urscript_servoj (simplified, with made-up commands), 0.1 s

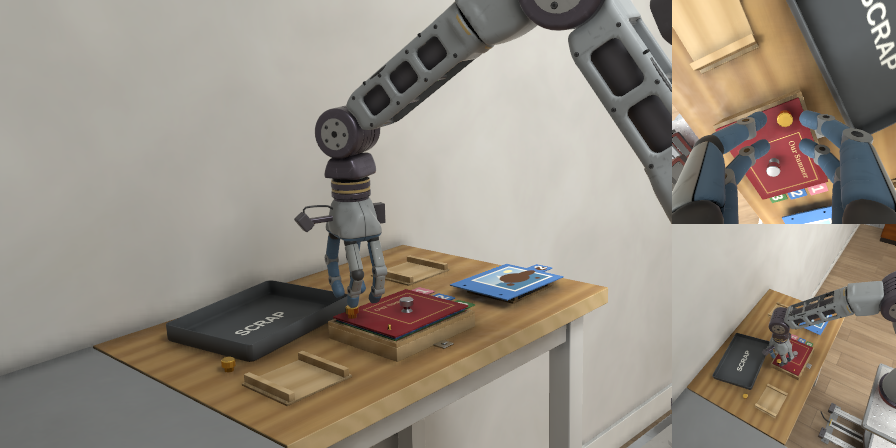R joints -16 26 99 0 54 36, 828 151 79, 0 0 -100, 94 -35 0, 36, tips 19 -26 147, 18 26 146, -18 26 147, -18 -25 147. Torso joints 374. Base. Camera -68 998 492, 72 -65 -24, -68 -73 -6
servoj([-0.2749, 0.4586, 1.7313, 0.0012, 0.9485, 0.6286])
rq_move(183)
set_thumb([0.019, -0.026, 0.147])
set_index([0.018, 0.026, 0.146])
set_middle([-0.018, 0.026, 0.147])
set_ring([-0.018, -0.025, 0.147])
set_torso([0.374])
set_base([0.000, 0.000, 0.0000])

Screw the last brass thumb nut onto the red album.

servoj([-0.3098, 0.4378, 1.7159, 0.0114, 0.9273, 0.3258])
set_ring([-0.018, -0.026, 0.146])
